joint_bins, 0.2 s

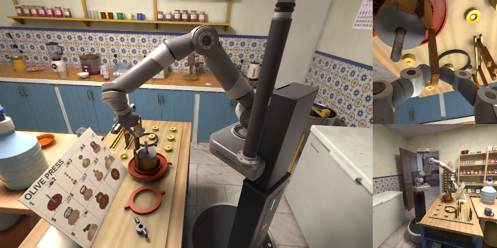R joints -49 33 14 92 -56 83 28, 427 417 240, 26 -33 -91, 89 45 9, 6, tips 0 -16 175, 30 95 176, 0 14 177, -30 95 176. Torso joints 809. Base. Camera -356 738 758, 66 -56 -49, -63 -77 3

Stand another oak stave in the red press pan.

128 136 127 132 128 116 139 0 128 128 128 128 128 128 128 128 128 128 128 128 128 128 128 128
